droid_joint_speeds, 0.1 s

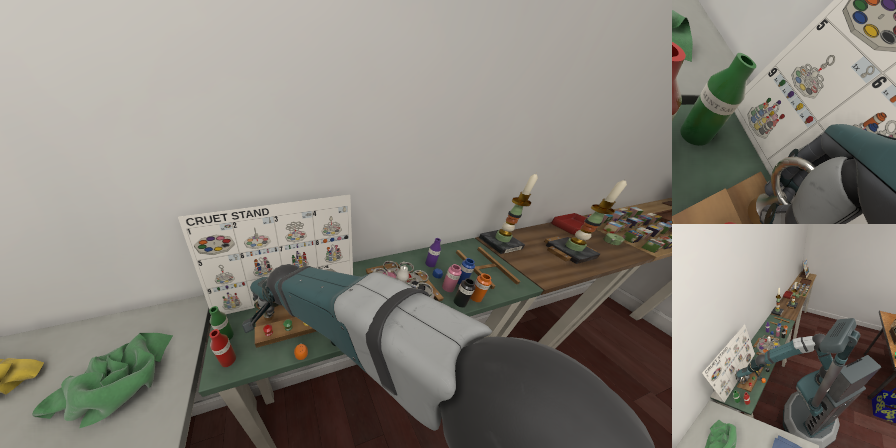R joints -68 18 103 18 0, 268 554 42, 3 7 -100, 37 92 7, 7, tips 15 33 124, 24 55 125, 7 55 126. Torso joints 399. Base. Camera 19 214 570, 74 38 -55, 46 -89 0

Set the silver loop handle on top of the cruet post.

[0.00, 0.00, -0.01, 0.01, 0.00, 1.00, 0.000, 0.023, -0.002, 0.000, 0.000, 0.000, 0.000, -0.012, -0.005, -0.001, 0.000, 0.000, 0.00]
